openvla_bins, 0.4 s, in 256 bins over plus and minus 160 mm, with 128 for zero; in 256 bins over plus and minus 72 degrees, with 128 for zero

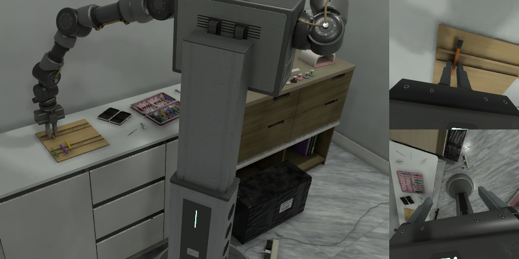R 279 -418 1706, -6 84 54, 91 27 -31, 110. L -600 19 1805, -6 84 54, 79 -29 54, 14. Base. Camera 1828, 6 -84 -54

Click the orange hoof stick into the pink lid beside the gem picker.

128 128 128 128 128 128 255 128 129 128 128 128 128 0 128 128 128
